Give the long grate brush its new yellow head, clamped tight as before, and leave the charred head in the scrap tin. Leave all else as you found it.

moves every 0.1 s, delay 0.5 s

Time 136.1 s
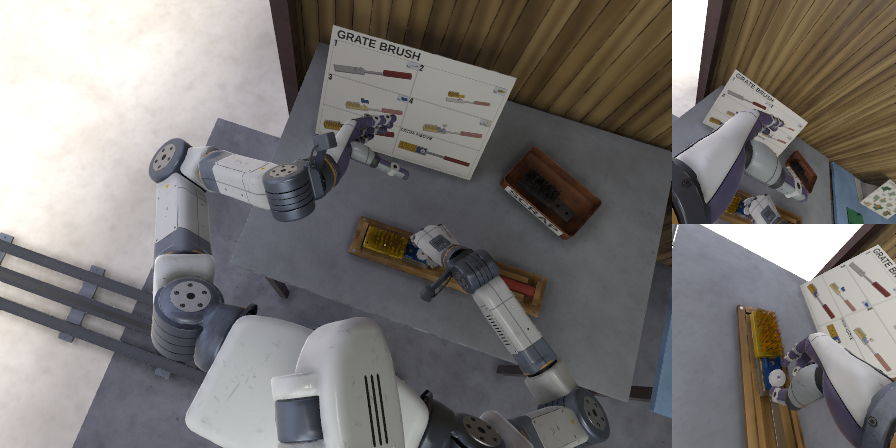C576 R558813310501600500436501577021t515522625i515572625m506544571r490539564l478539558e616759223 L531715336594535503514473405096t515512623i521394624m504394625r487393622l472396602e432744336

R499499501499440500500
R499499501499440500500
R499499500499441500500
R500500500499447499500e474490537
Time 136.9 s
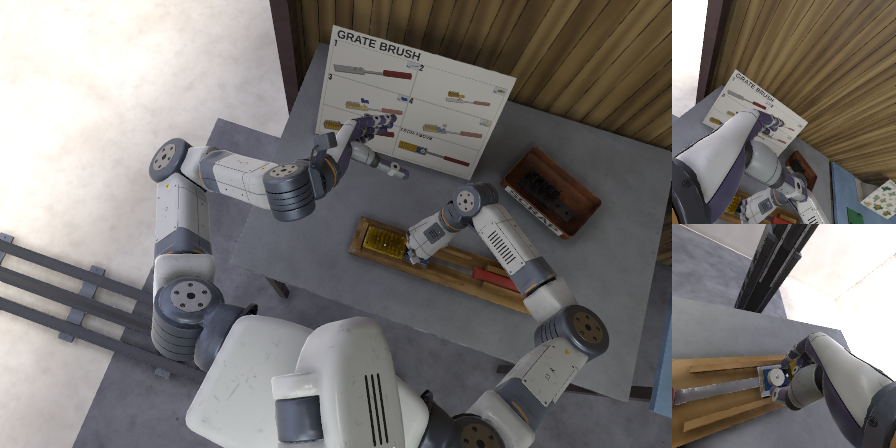C576 R559813310500600501424500435021t515522625i515572625m506543574r490540566l478539559e610746259 L531715336594535503514473405096t515512623i521394624m504394625r487393622l472396602e432744336

hold
hold
R500500500
hold
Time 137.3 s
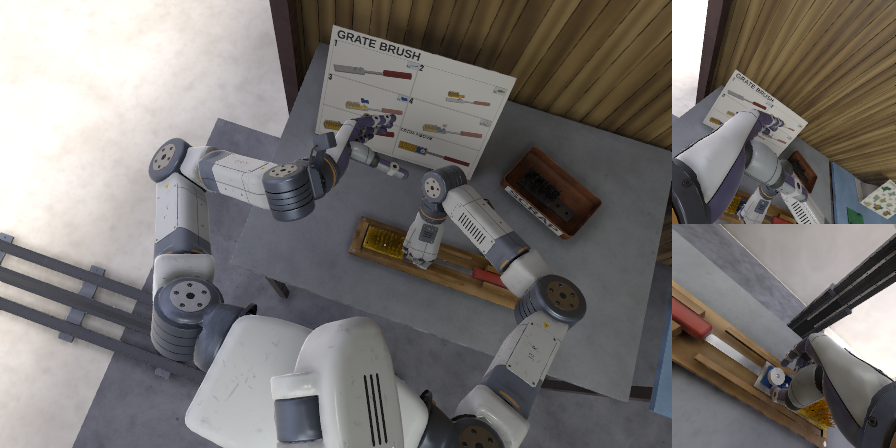C576 R559813310500600500476500403021t515522625i515572625m506543574r490540566l478539559e602744270 L531715336594535503514473405096t515512623i521394624m504394625r487393622l472396602e432744336

Rt500506500i500495500
hold
R501500500t500506500i500494500
Rt500505500i500494500
R500500500500502500500t500502499i500497499
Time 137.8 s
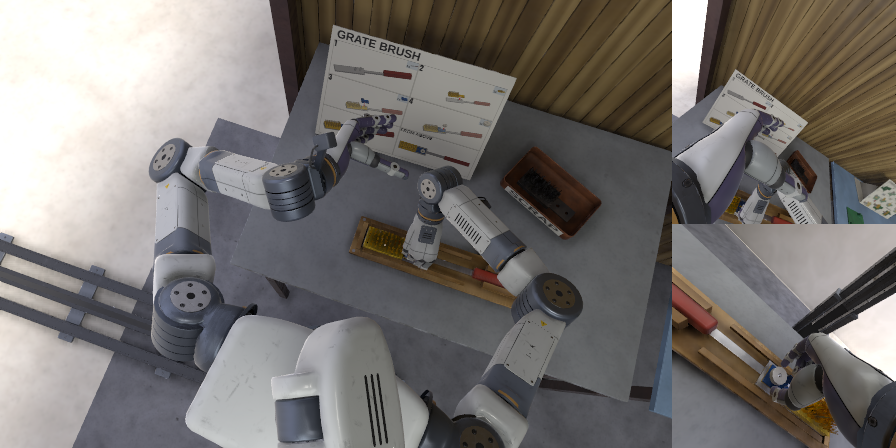C576 R559815310500600500479500402021t515522625i515572625m506543574r490540566l478539559e601744271 L531715336594535503514473405096t515512623i521394624m504394625r487393622l472396602e432744336

R500500500500513500500t501507498i501492498m500500499r500500498l501500499
R500500500500526500500t502513496i502487496m500500497r500500497l501500497
R500500500500541500500t502515496i502485496r500500497e518506478
R500500500500552500500m500500497r500500497l501500497
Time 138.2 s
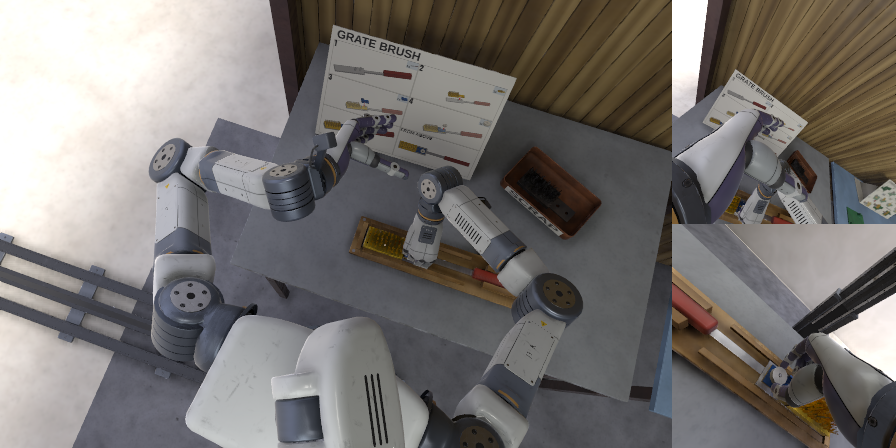C576 R559815310500600500479500402013t515527625i515568626m506543574r490540566l478539559e601744271 L531715336594535503514473405096t515512623i521394624m504394625r487393622l472396602e432744336

R501500500500557500500m500500497r500500497
R500500500500558501500m500500497r500500497l500500498e528507454
R500500500501559501500m500500497r500500497l500500498
R500500500501558500500
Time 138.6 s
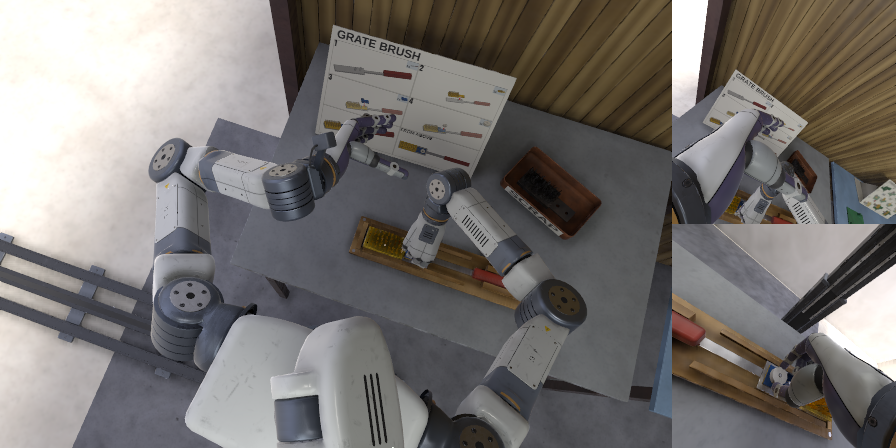C576 R559815310500600500456500410012t515528624i515566625m506544572r490540564l479539558e603745268 L531715337594535503514473405096t515512623i521394624m504394625r487393622l472396602e432744336

R500500500501556500500m500500497r500501497l500501498
R500500500501554501500
R499500500501553501500t501515496m500500497l500501498e501517455
R498499500501552501500m500501498r499501499e484537453
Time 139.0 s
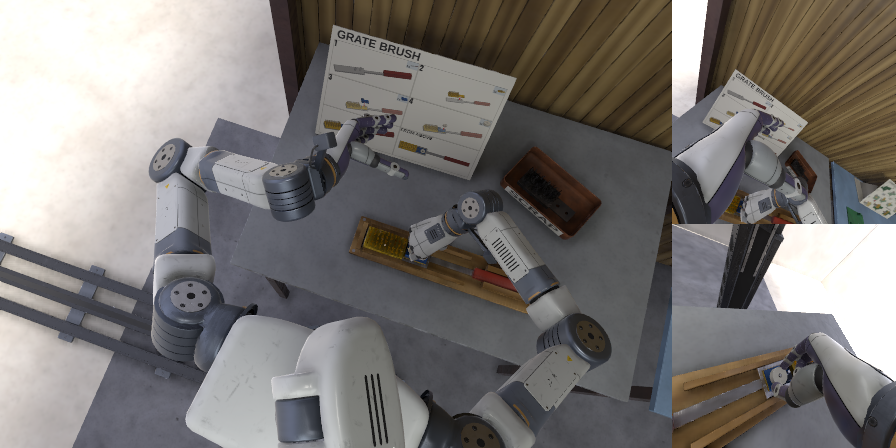C576 R559815311501600499405500469011t515528624i515566625m507544568r490540560l479539555e613748254 L531715336594535503514473405096t515512623i521394624m504394625r487393622l472396602e432744336

R498500500501554500500e468550453
R499500500500556499500
R499500500500557499500m500501499r500502499l500501499e455544474
R499500501501558499500
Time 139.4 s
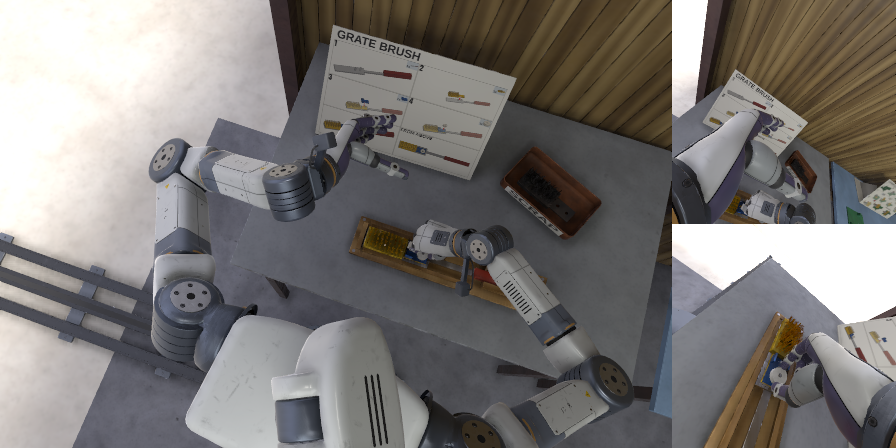C576 R559815311500600500411501545011t515528624i515566625m507544565r491540557l479540552e621749235 L531715336594535503514473405096t515512623i521394624m504394625r487393622l472396602e432744336

R499500501501559499500
R500499501500560499500
R500499500500554499500
R499500500500543499500e450519516
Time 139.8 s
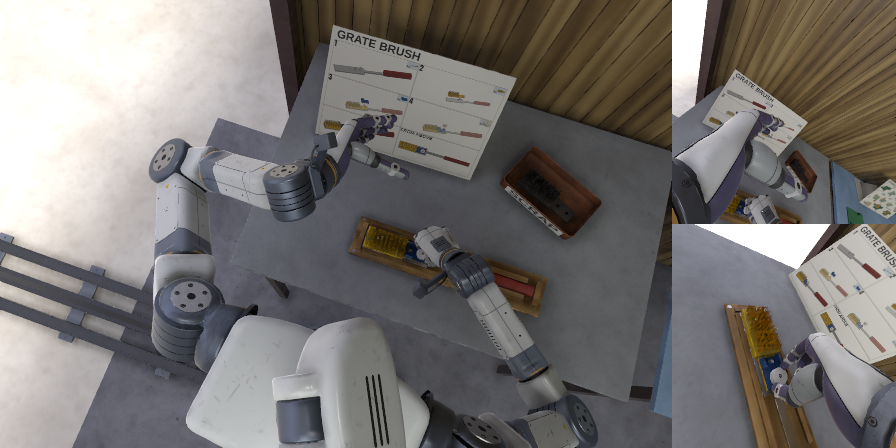C576 R559815310500600499466501594012t514528624i515566625m507545563r490541557l478541551e611766218 L531715336594535503514473405096t515512623i521394624m504394625r487393622l472396602e432744336

R499500500499529499500
R499499500499514499500
hold
hold
